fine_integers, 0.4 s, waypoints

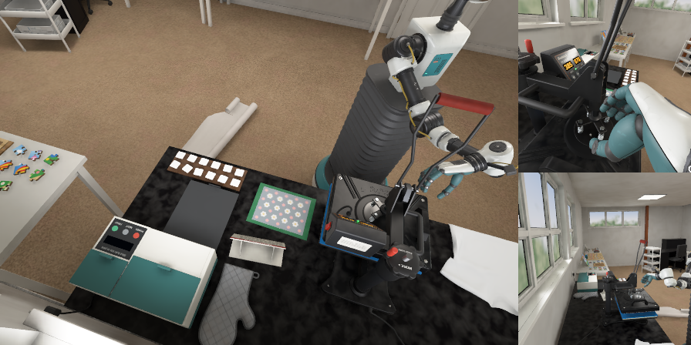R 610 -294 349, 39 -45 -80, -47 -85 25, 45, tips 15 17 124, 21 77 126, 4 77 125, -12 78 121, -27 80 110. Base. Camera 933 -1009 1124, -54 15 -83, 21 98 4
60960,-29372,34913,26079,-5709,7007,4535,1524,1674,12427,2088,7718,12556,383,7700,12521,-1228,7772,12146,-2718,7996,10953,0,0,0

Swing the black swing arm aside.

60609,-29229,35118,26065,-5678,7026,4569,1514,1592,12458,2076,7666,12516,381,7608,12520,-1230,7755,12144,-2711,7982,10954,1006,-459,0
